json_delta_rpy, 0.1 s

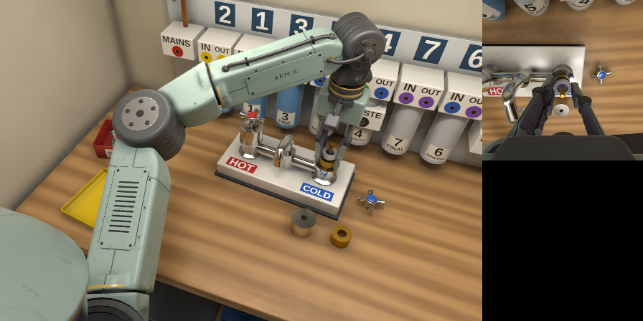R 761 -179 127, 0 0 -100, -11 -99 0, 29. Camera 154 -195 689, 65 23 -72, 34 -94 1

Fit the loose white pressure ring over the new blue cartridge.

{"arm": {"position": {"x": 0.0, "y": -0.1, "z": -2.4}, "grip": 0.00}}
